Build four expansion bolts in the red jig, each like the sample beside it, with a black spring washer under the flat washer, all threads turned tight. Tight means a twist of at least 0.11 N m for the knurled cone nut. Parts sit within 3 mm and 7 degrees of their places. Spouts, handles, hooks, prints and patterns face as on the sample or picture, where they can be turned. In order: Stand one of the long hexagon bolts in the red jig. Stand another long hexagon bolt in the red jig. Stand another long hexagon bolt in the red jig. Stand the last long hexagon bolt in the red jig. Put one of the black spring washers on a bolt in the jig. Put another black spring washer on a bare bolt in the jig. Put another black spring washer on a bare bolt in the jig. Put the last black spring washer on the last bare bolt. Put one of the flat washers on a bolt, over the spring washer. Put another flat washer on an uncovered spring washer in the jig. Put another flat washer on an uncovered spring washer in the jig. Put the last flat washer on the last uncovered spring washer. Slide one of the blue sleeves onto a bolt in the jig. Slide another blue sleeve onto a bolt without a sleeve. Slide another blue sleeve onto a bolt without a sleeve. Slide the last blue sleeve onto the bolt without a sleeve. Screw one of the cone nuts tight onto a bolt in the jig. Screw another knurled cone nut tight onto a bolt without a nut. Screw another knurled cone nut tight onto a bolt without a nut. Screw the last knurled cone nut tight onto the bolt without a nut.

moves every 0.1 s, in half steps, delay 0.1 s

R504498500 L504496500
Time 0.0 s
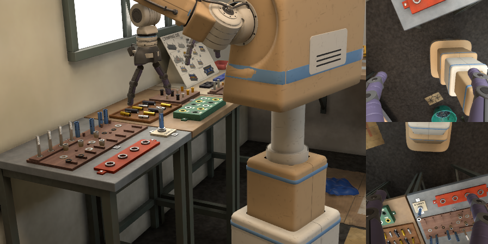C518 R516582676500600500429500430126t500426646i500574647e569499692 L474597616500600500571500570126t500575646i500426647e458508569

R504494500 L504492500e496506500
R504482500e492500506 L503482501e489510501
R504468500e488494511 L502470499e483504502
R503458501e489482508 L504458500e486494503
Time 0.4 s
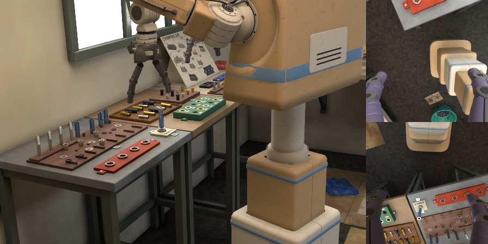C518 R516579676500600500429500430126t500426646i500574647e569498692 L474595616500600500571500570126t500575646i500426647e457509568

R503448501e490474503 L504446500e488486504
R505446497e491470500 L504444498e490480503
R505450497e491470500 L504448500e493474504
R504456500e491472500 L504456500e497468504
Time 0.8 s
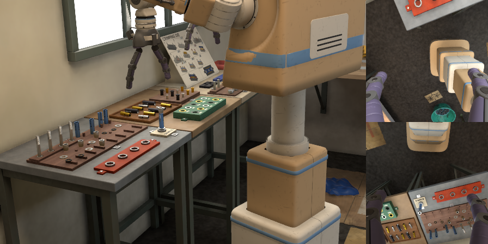C518 R516568676500600500429500430126t500426646i500574647e567493694 L474584616500600500571500570126t500575646i500426647e455506568

R503458501e493472499 L504458500e499464503
R504460500e493472499 L503460501e499464503
R504460500e496468500 L503460501e499462503
R504456500e496464497 L504456500e501460502
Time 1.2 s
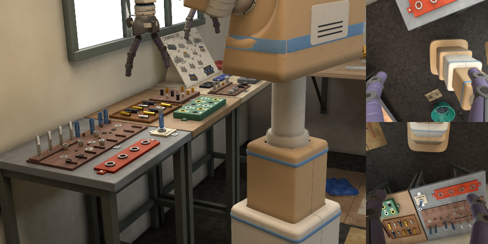C518 R516559676500600500429500430126t500426646i500574647e566486695 L474575616500600500571500570126t500575646i500426647e455498569

R506460499e496464497 L504458500e499462503
R506464499e496466500 L504462500e499464503
R504476500e495472503 L504474500e497472504
R503488501
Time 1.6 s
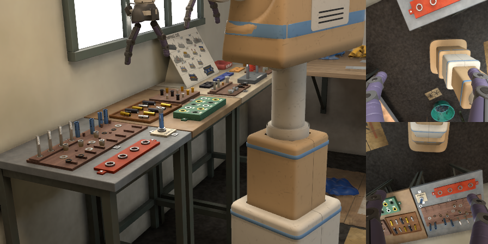C518 R516551676500600500429500430126t500426646i500574647e566478695 L474567616500600500571500570126t500575646i500426647e455490569

L504496498
hold
hold
R506496499
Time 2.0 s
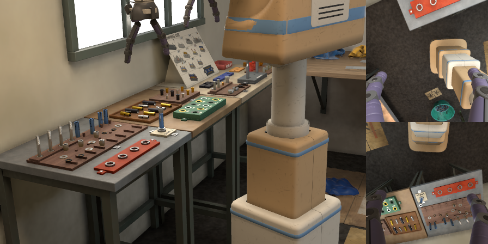C518 R516551676500600500429500430126t500426646i500574647e566476695 L474567616500600500571500570126t500575646i500426647e454488569

hold
B500500503
B501499508
B503498515
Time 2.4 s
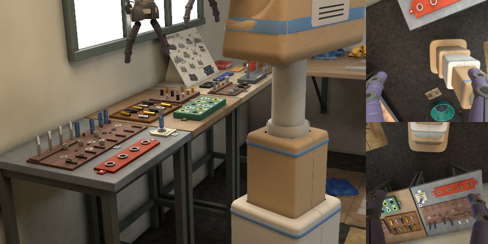C518 R516551676500600500429500429126t500426646i500574647e565476695 L474567616500600500571500571126t500575646i500426647e454488569

B504497521
B504497527
B505497532
B506496538
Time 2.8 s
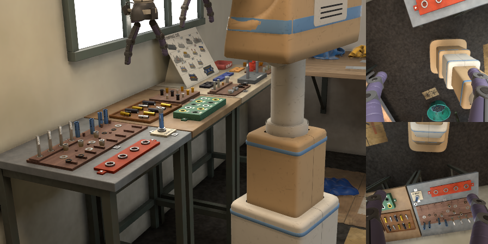C518 R511551674500600500434500424126t500426646i500574647e560476696 L474567611500600500566500576126t500575646i500426647e457488563

B507495544
B508494549
B508494553
B509493559
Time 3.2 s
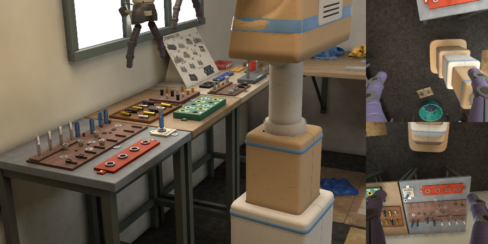C518 R503551668500600500446500416126t500426646i500574647e549476697 L475567600500600500554500584126t500575646i500426647e464488552

B510493562
B511493567
B511493570
B512492573
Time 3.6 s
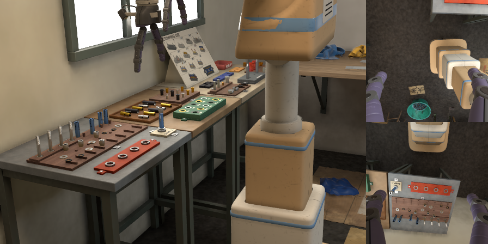C518 R493551657500600500463500407126t500426646i500574647e533476695 L478567586500600500537500593126t500575646i500426647e477488536

B513491577
B513491578
B513491582
B513491583
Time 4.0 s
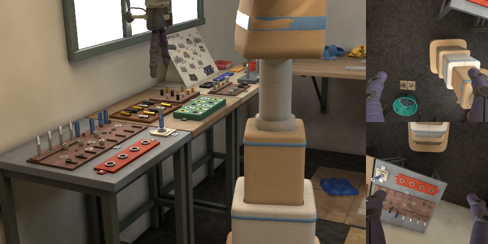C518 R483551643500600500486500401126t500426646i500574647e514476690 L486567570500600500514500599126t500575646i500426647e496488522

B514491583
B514491585
B514491586
B514491585
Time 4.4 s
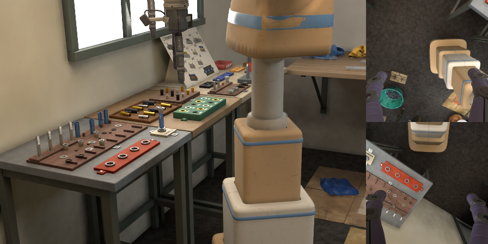C518 R477551625500600501511501401126t500426646i500574647e495476678 L499567555500600500489500599126t500575646i500426647e520488511

B514491585
B513491583
B513491581
B513492578
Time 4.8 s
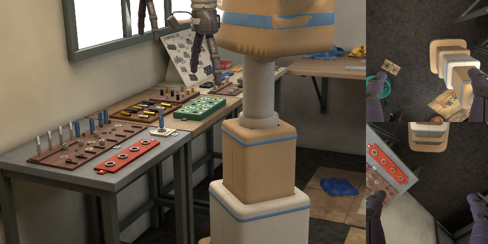C518 R476551606500600501536501407126t500426646i500574647e480476662 L515567544500600500464500593126t500575646i500426647e547488507

B513492576
B512492574
B511492571
B511492567
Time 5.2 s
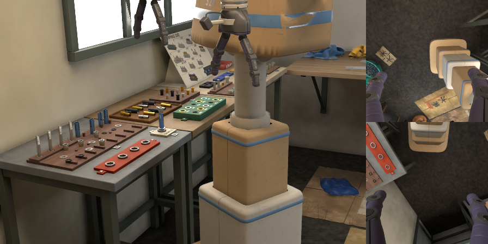C518 R479551590500600501557501418126t500426646i500574647e470476644 L531567538500600500443500582126t500575646i500426647e571488510

B510493564
B509494559
B509494554
B508494550
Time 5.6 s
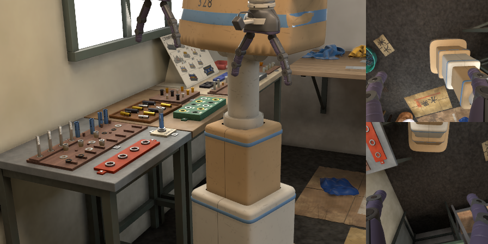C518 R484551577500600500571500430126t500426646i500574647e465476628 L545567536500600500429500570126t500575646i500426647e591488516

B507495546
B506496539
B506496534
B505496528
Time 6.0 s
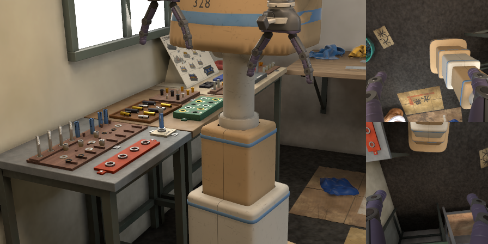C518 R490551569500600500580500440126t500426646i500574647e463476616 L555567536500600500420500560126t500575646i500426647e604488523

B503497523
B502498517
B502499510
hold
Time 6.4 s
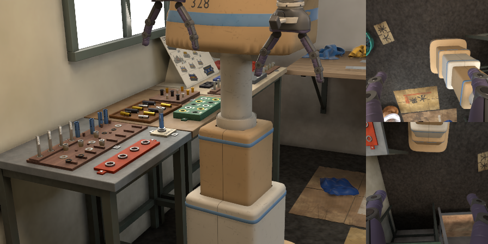C518 R492551565500600500584500445126t500426646i500574647e463476610 L560567537500600500416500555126t500575646i500426647e610488527

hold
hold
hold
L500494504
R500500504e500498496 L500488504e499492498
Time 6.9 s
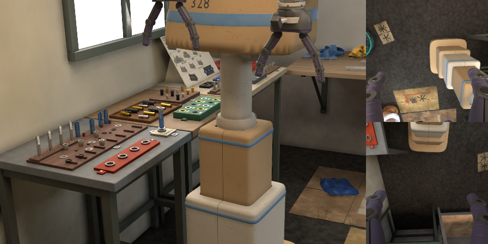C518 R492551565500600500584500446126t500426646i500574647e463476609 L560567537500600500416500554126t500575646i500426647e610488527

Re498494492 L499478503e499482498
Re495492491 L499472503e499476498
Re496490493 L500470504e499476498
R498496505e496490493 L498472505e499476498
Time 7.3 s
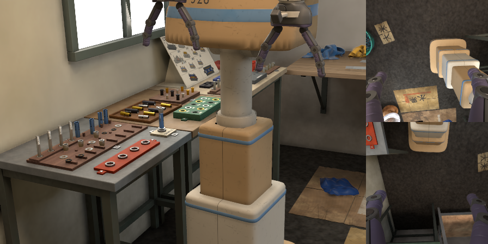C518 R492551565500600500584501446126t500426646i500574647e462475608 L560563537500600500416500554126t500575646i500426647e610484527

Re499494494 L498480505e497484499
R500498504
hold
hold
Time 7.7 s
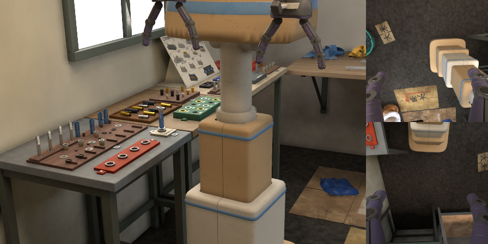C518 R492551565500600500584500446126t500426646i500574647e461473607 L560559537500600500416500554126t500575646i500426647e610480527

hold
R492502515t500507500i500493500e489496506
R481510528t500512500i500488500e473492512
R470520545t500511500i500489500e457490521
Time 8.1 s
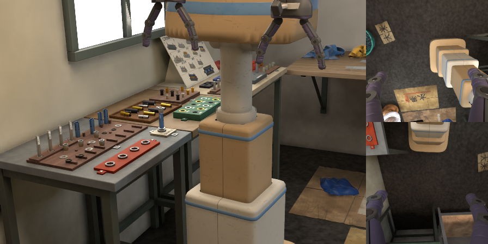C518 R491552566500600500584500446123t500430646i500569647e460472608 L560559537500600500416500554126t500575646i500426647e610480527

R459530560t500509499i500490499e445488529
R452538571t500506500i500489500e436494534
R447542580500498500500t500505500i500489500e429510533
R445544584t500506500i500488500e426522535
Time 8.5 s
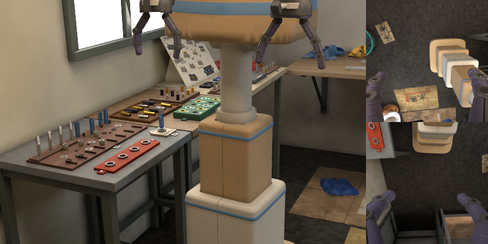C518 R482560579500600500584500446097t500442646i500555647e448470614 L560559537500600500416500554126t500575646i500426647e610480527

R442546583t500507500i500489500e430524539
R445546584502498499500t500507500i500489500
R445546584t500508500i500488500
R443546585t500508500i500488500
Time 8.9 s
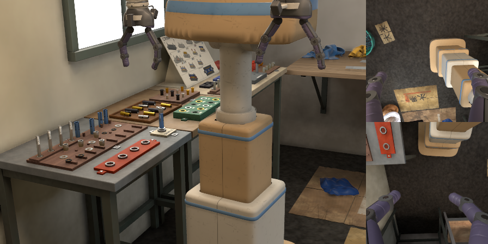C518 R470570596500600500585500447075t500450646i500542647e432475623 L560559537500600500416500554126t500575646i500426647e610481527

R442546583t500508500i500488500
R444544582501498502500t500508500i500488500
R445546584t500509500i500488500
R446544581500498500500t500512500i500494500
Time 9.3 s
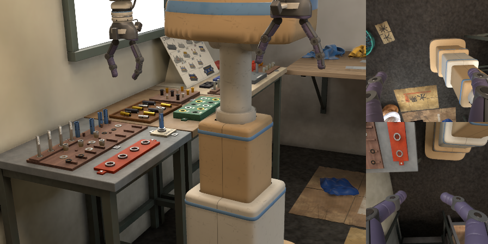C518 R457581614500600500585500448051t500460646i500528647e418484635 L560559537500600500416500554126t500575646i500426647e610481527

R444546582t500512500i500494500
R444546582t500512500
R444544582501498502500t500503499i500495498
R446544581t500510497i500483494
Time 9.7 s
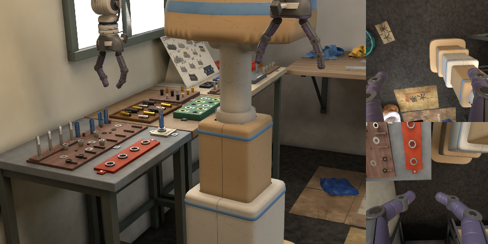C518 R444591632501600500586499449030t500474646i500521647e407495656 L559559537500600500416500554126t500575646i500426647e610481527

R446546581t500503499i500496499
R446546581500498500500t500511497i500488496 L503498501
R446544578t500500502i500509503e527538628
R446546581
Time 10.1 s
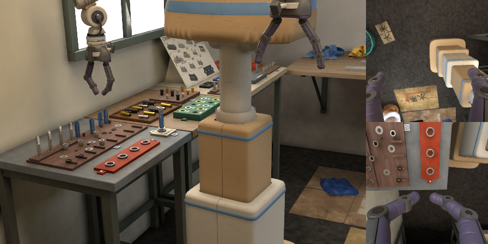C518 R432602649501600500586499450011t500482644i500510643e406504684 L559559537500600500416500554126t500575646i500426647e610481527

R444544582499498503500
R446544581i500504501
R446544581
R446544581501498502500
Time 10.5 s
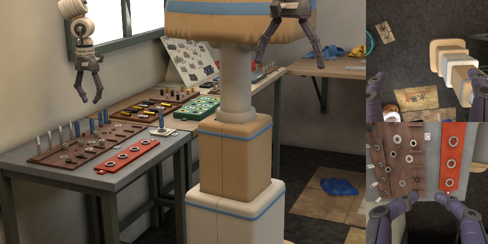C518 R419613666501600500587499450024t500479646i500520646e415508707 L559559537500600500416500554126t500575646i500426647e610481527

R446544581
R446544581499498503500e503494510
R448544577499496503500e495494496
R447544580e491506487
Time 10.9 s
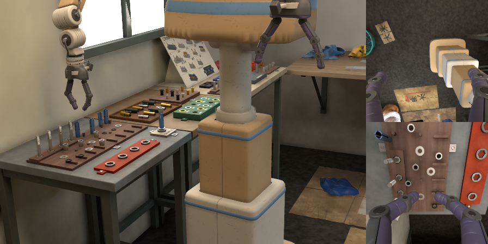C518 R406623684501600500587500451024t500479646i500520646e419507713 L559559537500600500416500554126t500575646i500426647e610481527

R449540575e488514482
R456536566
R463530558
R477524537
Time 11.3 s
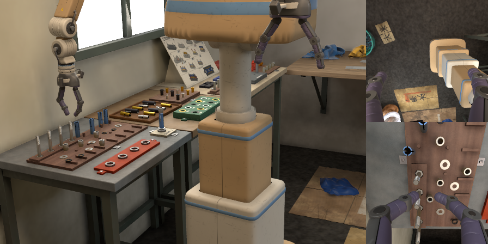C518 R395633700501600500588499452024t500479646i500520646e416510709 L559559537500600500416500554126t500575646i500426647e610481527

R490518519
R499508507
R504500503500498500500
hold
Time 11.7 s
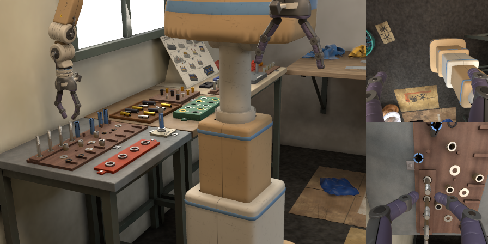C518 R393636704500600500588500452024t500479646i500520646e414513705 L559559537500600500416500554126t500575646i500426647e610481527

hold
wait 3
R504494500500502500500
hold
R503496501
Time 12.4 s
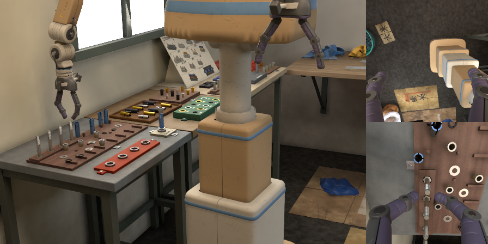C518 R393636703501600500588499453024t500479646i500520646e414513706 L559559537500600500416500554126t500575646i500426647e610481527

hold
hold
R502506499
R502516499
R502522499
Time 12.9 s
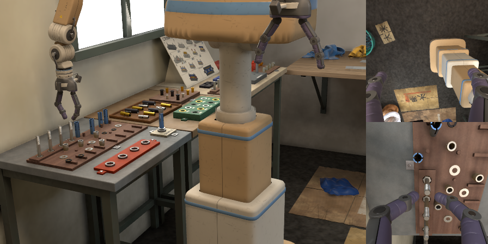C518 R392637703501600500588499452024t500479646i500520646e414514705 L559559537500600500416500554126t500575646i500426647e610481527

R502524499
R504522500e502524490
R504516500
R504506503
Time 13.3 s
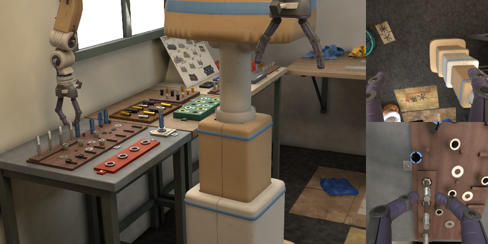C518 R393643703501600500588499452024t500479646i500520646e413519701 L559559537500600500416500554126t500575646i500426647e610481527

hold
hold
Rt500506499i500496500
hold
Rt500505500i500496500
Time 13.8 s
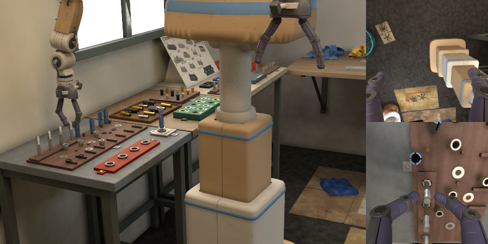C518 R393644703501600500588499452019t500482646i500518646e414520701 L559559537500600500416500554126t500575646i500426647e610481527

Rt500504500i500495500
Rt500504500
Rt500505500i500495500
Rt500505500i500495500
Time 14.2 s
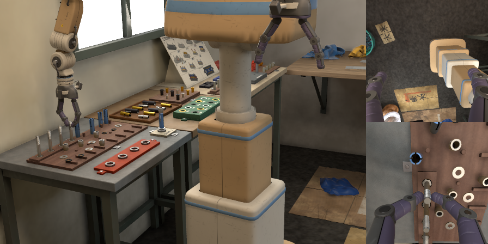C518 R393644703501600500588499452010t500487646i500514647e414520701 L559559537500600500416500554126t500575646i500426647e610481527

Rt500502499i500496498
Rt500505497i500490495
Rt500509495i500484492
Rt500510495
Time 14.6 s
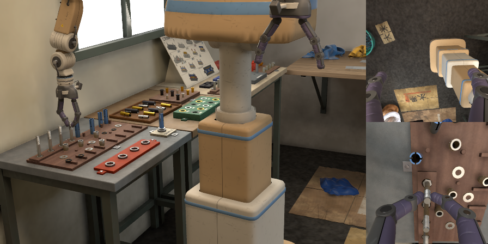C518 R393644703501600500588499452007t500488646i500512646e414520701 L559559537500600500416500554126t500575646i500426647e610481527

R503490501t500510496i500485494
R503484501t500510496
R503480501
R504476500
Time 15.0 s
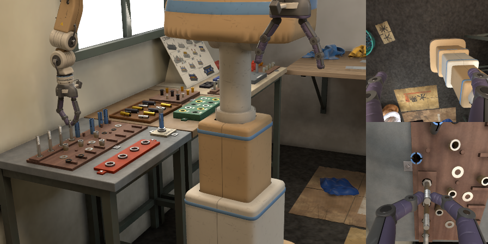C518 R393642703500600500588499452006t500489646i500512646e414519702 L559559537500600500416500554126t500575646i500426647e610481527

R515466499
R532464497501498502500
R560474493500494500500
R584488487500494500500
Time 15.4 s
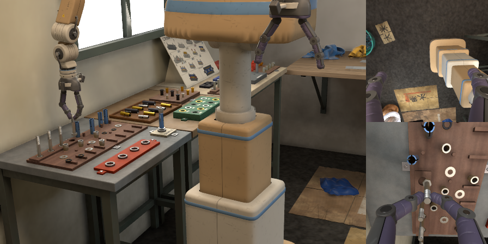C518 R397636702500600500588500453006t500489646i500512646e415513707 L559559537500600500416500554126t500575646i500426647e610481527

R597496487500494500500
R599498486500494500500
R600498488499494498500
R600498488499494498500
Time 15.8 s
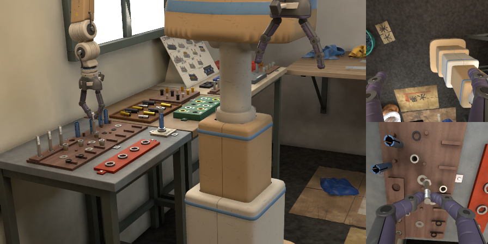C518 R418636700500600500591501458006t500489646i500512646e417510710 L559559537500600500416500554126t500575646i500426647e610481527

R601498485497494499500
R603498484498492501500
R602498487500492500500e501538488
R600498488499494498500e504544491
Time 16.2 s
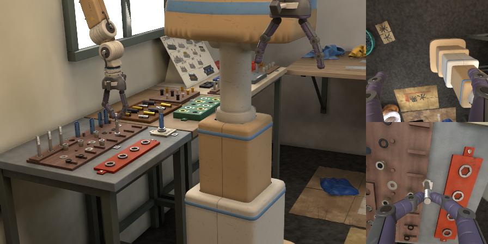C518 R439636697500600500593500463006t500489646i500512646e416514709 L559559537500600500416500554126t500575646i500426647e610481527

R594498489499494498500e507548492
R579498487
R563502491500496500500
R546506496
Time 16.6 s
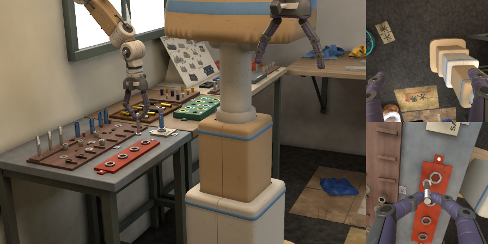C518 R458636694500600500594500466006t500489646i500512646e418524707 L559559537500600500416500554126t500575646i500426647e610481527

R526508498
R511510499
hold
hold
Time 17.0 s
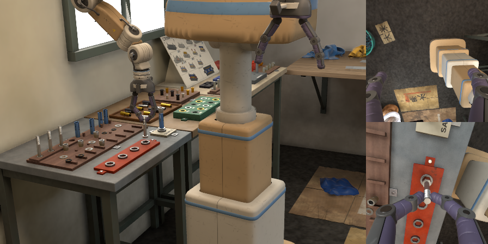C518 R463638693500600500594500467006t500489646i500512646e419530705 L559559537500600500416500554126t500575646i500426647e610481527

hold
hold
R500502500500496500500
R500508500500492500500
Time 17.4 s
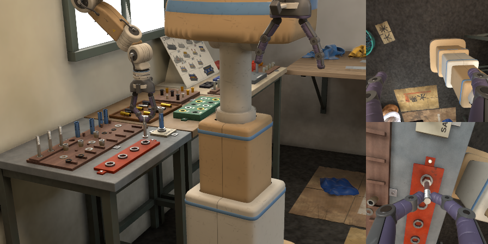C518 R462639694500600500594500467006t500489646i500512646e419530705 L559559537500600500416500554126t500575646i500426647e610481527

R500508500499490498500
R500506500501492497500
R500506500
R502506499
